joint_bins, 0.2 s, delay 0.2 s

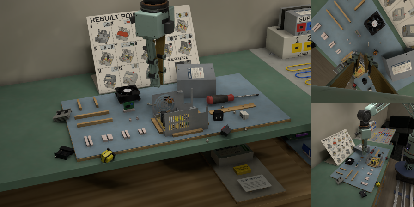R joints -32 53 62 1 65 14, 869 522 139, -1 1 -100, 30 -95 -1, 16. Torso joints 67. Base. Camera -236 1515 816, 66 -59 -46, -68 -74 -3

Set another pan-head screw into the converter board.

130 130 125 128 128 173 24 128 128 128 128
